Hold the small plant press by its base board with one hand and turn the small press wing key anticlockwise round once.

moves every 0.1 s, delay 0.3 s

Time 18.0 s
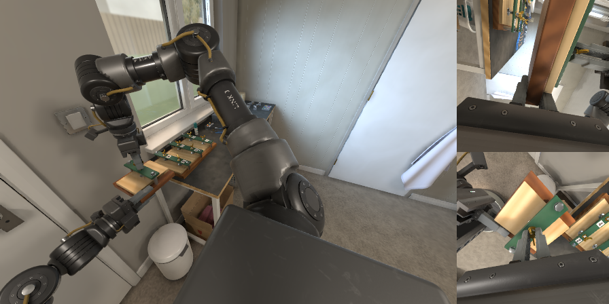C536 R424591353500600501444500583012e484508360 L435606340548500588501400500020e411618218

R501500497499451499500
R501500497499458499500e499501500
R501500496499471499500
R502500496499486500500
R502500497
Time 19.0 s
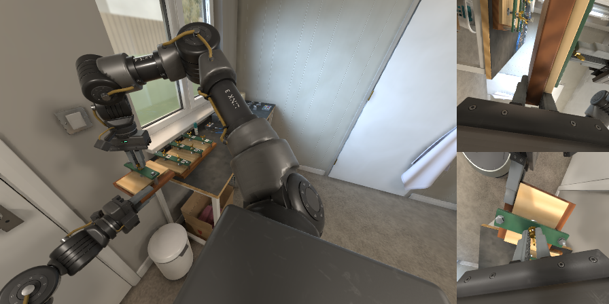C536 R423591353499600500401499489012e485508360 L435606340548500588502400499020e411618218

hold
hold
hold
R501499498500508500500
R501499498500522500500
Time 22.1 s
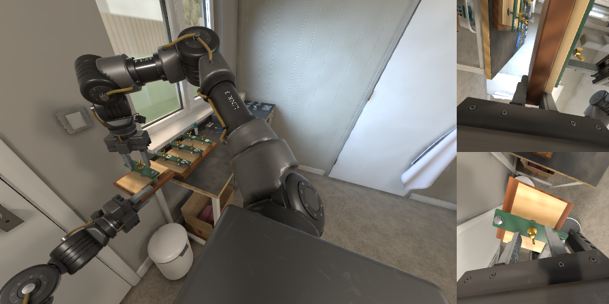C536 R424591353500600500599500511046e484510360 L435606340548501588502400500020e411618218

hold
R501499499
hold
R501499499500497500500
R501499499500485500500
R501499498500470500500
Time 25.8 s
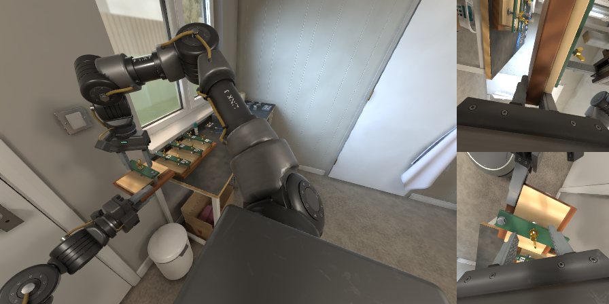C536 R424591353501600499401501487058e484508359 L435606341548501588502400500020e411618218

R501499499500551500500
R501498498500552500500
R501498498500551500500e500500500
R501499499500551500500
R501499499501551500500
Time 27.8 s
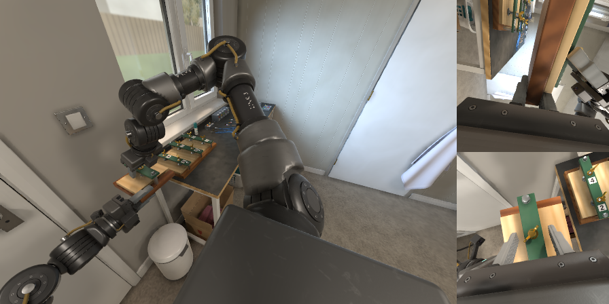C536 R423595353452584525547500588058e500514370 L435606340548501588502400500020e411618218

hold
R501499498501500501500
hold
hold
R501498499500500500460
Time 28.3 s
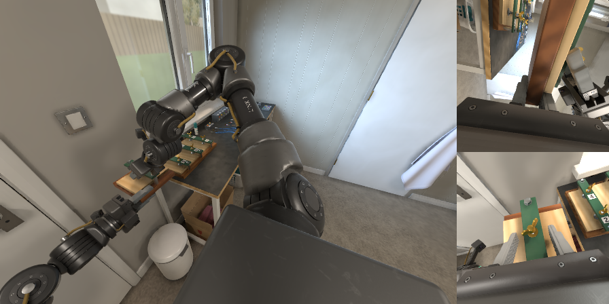C536 R422596353435569533546501589058e501518372 L435606340548501588502400500020e411618218

R501499499500500500460
R501499499500500500460
R500499499501500500460
R500499497500500501466
hold
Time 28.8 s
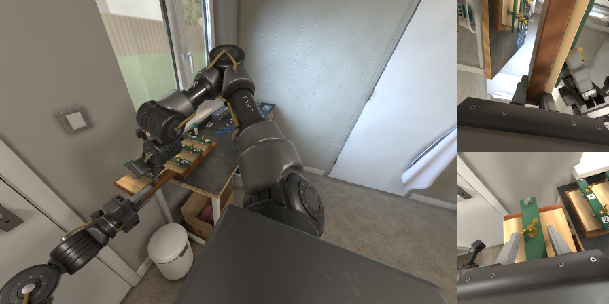C536 R423596353435569534547501588047e501518372 L435606340548501588502400500020e411618218

hold
R500499499500500500500
hold
R500498498
hold
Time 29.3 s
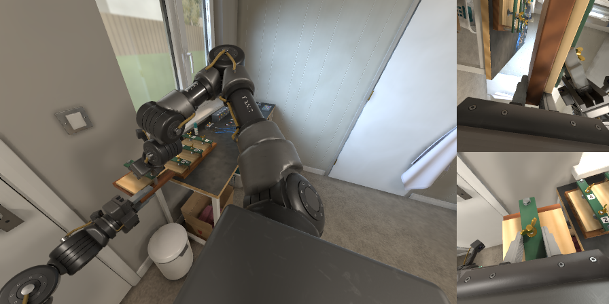C536 R423596353435568534547500588034e500518372 L435606340547501588502400500020e411618218

hold
L501499499500500500500
hold
hold
hold
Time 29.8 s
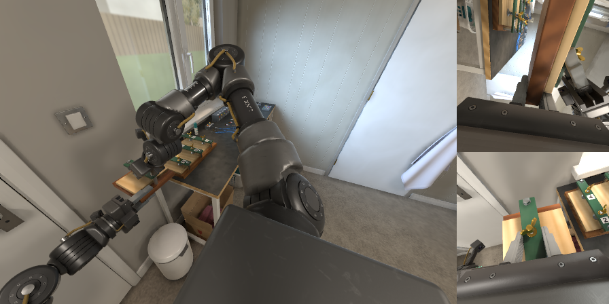C536 R423596353436569534547500588034e500517372 L435606340547500588501400500020e411618218

L501499499501500501528
hold
hold
L500502499
hold
hold
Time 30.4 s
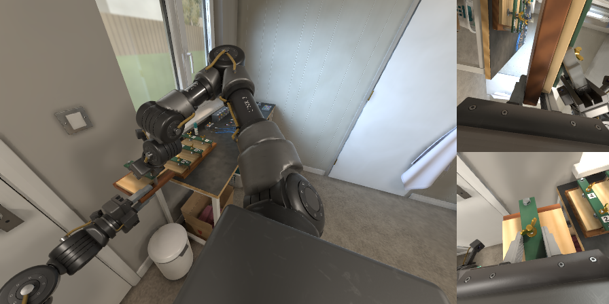C536 R423597353436569533547501588034e500518372 L435606340547500588501400500033e411618218

hold
hold
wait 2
L499499496501500500500
L496498488503500501500
L491497480
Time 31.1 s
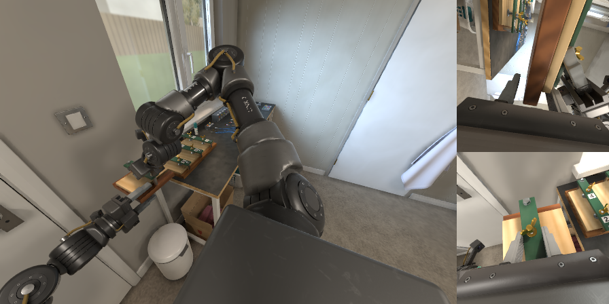C536 R422597353436569534547500588034e500518372 L435606340547501588502400500048e411618218

L487498473
R501496498 L485499470
L484500468
R503498501501501501500 L486499470
R506501506501504501500 L488499474
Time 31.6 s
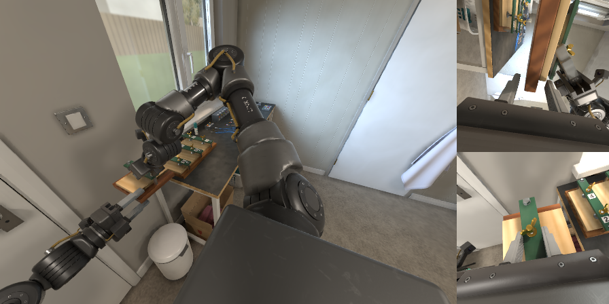C536 R422597353436569534547501588034e500518372 L430606332547499588503400497048e409620212

R510505513501507501500 L491499480
R514509521500511501500 L493500485
R520513529500516500500 L496500490
R527515538500521500500
R531514542501523500500e496495496
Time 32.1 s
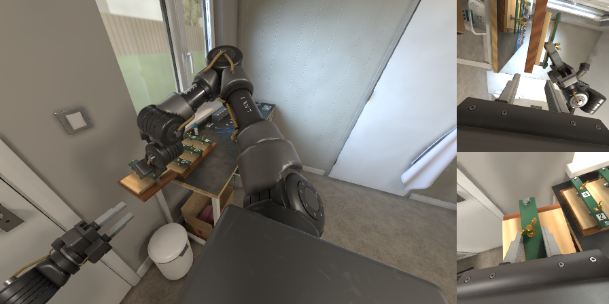C536 R425599357438568538553500585034e499518372 L424606320547499588502400497048e404622200

R533510544501524501500e499494497
R535505545501524501500e502492496 L501498499
R537500545501525500500e505488496
R539495545501525500500e509489497
R539491544501525500500
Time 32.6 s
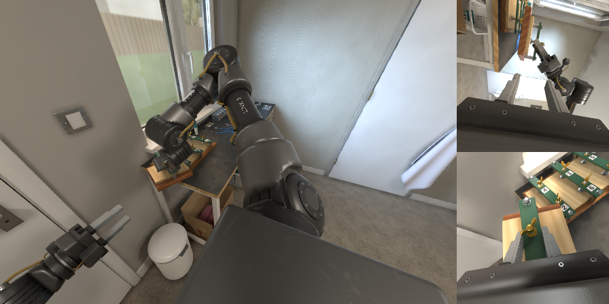C536 R438607377456569558580501560034e498519372 L423606318547499588502400497048e404623198

R541489544501525500500e515489498
R542489543501525500500e514489497
R542490542502524500500e514493499
R543495541502524500500e509495499
R544501540501525500500e505499501
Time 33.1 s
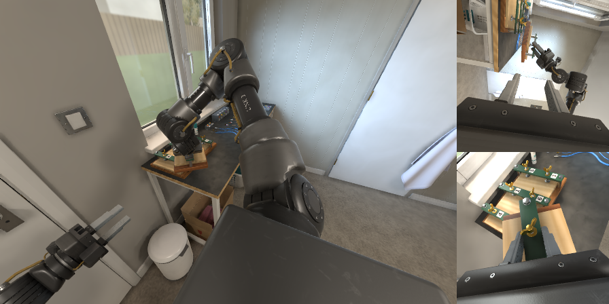C536 R457607400485569570598500521034e504515371 L423606318547499588503400497048e404623198

R544508539501525500500
R544515537501523500500
R542522535501522499500
R536528530501519499500
R528535522501515499500
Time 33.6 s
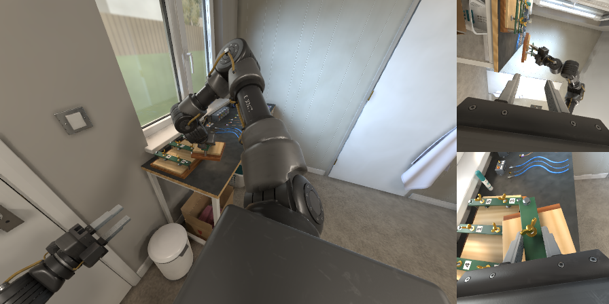C536 R478609421515569571598501479034e508515372 L423606318547499588503400497048e404623198

R518537512501509500500
R509533504501505500500
R503525499
R500516497
R500508497
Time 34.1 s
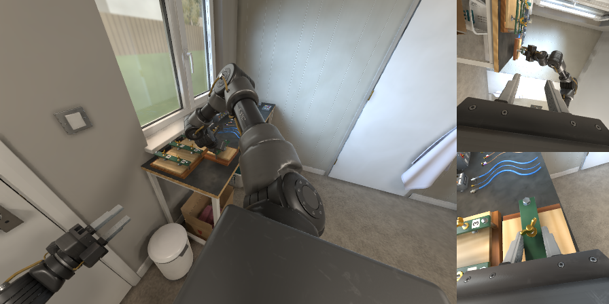C536 R493627433533569564589500455034e506529378 L423606318547499588503400498048e404623197

R500503498
R500501498 L500499498
R500501498
R500501498
hold
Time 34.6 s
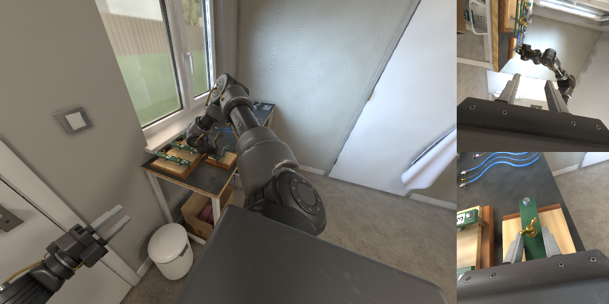C536 R493635434534569564589500454034e502536379 L423606318547499588503400497048e403623198

hold
hold
hold
L499500500
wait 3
R500500500500500500500
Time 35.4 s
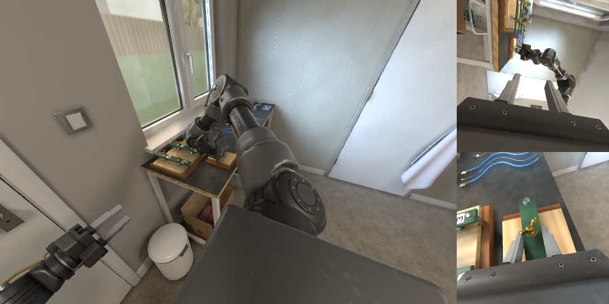C536 R493635434534569565589500454034e501537380 L423606319547499588503400497048e403623198

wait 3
R500500499500500500530
hold
hold
R500499500
hold
hold
R500498499
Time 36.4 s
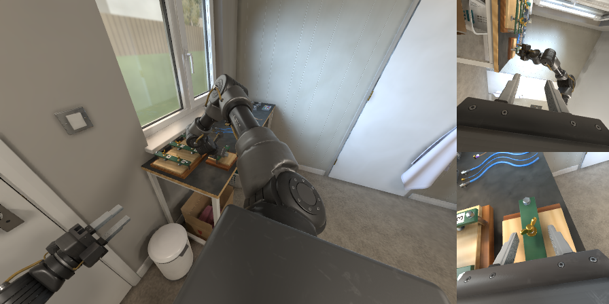C536 R493635434533569565589500454063e501537380 L423606319547499588503400497048e403623198

R498490495
R496480490
R493468484
R491460480
R488455476e495463485
R487455475e490460480
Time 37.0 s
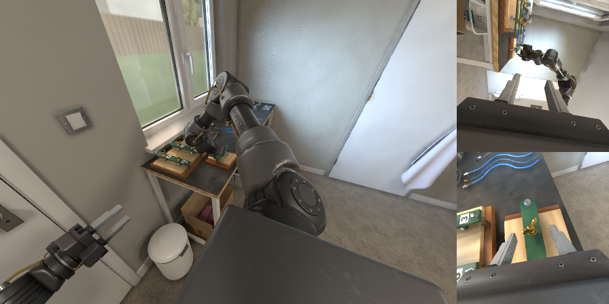C536 R492632432533569565589500454064e502534379 L423606319547499588503400497048e403623198

R489459477
R491466481
R494476487
R496484492
R498492496
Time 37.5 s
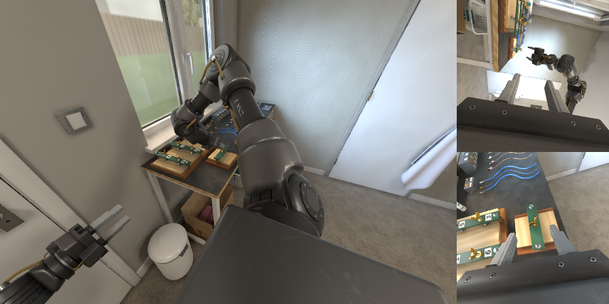C536 R487611421533569565589500454064e501516372 L423606319547499588502400497048e403623198

hold
hold
hold
hold
hold
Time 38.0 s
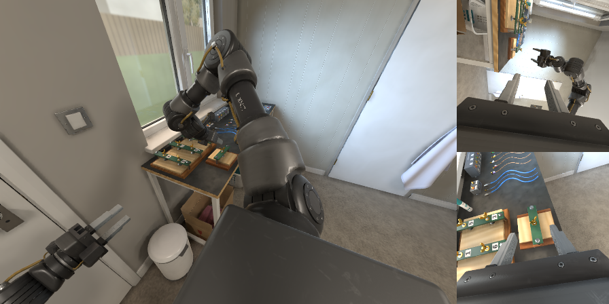C536 R485603417533569565589500454064e501511369 L423606319547499588503400497048e403622198

R499500500
hold
R499500500
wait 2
R500500500
hold
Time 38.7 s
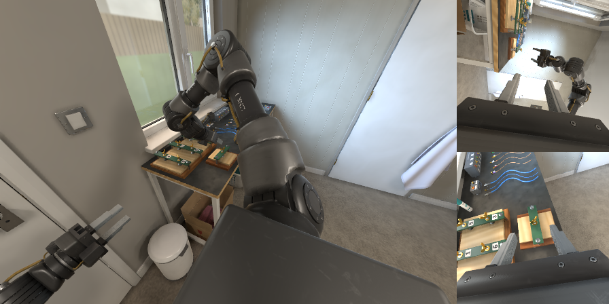C536 R484604417534569564589500454064e500511369 L423606319547499588503400497048e403622198

hold
hold
hold
hold
hold
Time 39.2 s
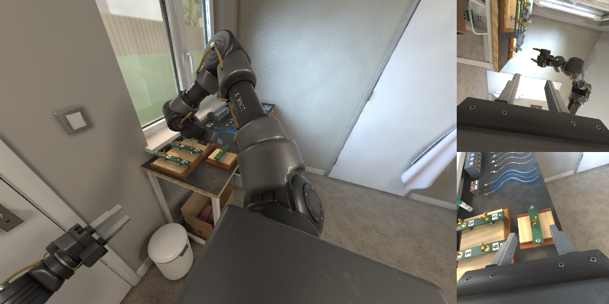C536 R484604417534569565589500454064e500511369 L423606319547499588503400497048e403622198

hold
hold
hold
hold
hold
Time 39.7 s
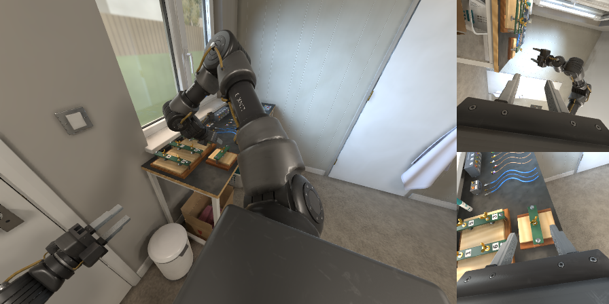C536 R484604417534569565589500454064e500511369 L423606319547499588503400497048e403622198

done
